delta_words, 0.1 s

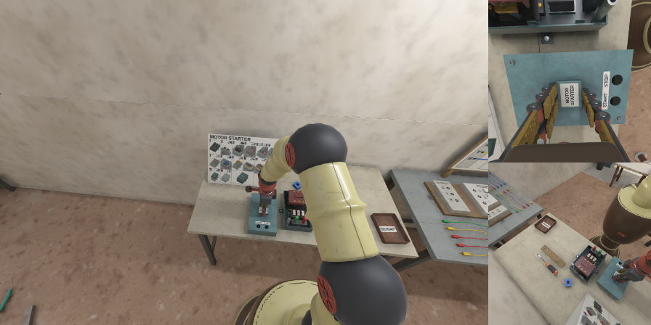R 100 895 479, 0 100 0, -11 0 -99, 39. Base. Camera 972, 0 75 67, 100 0 0

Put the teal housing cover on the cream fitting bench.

R down 2 tipaway 0 open 12
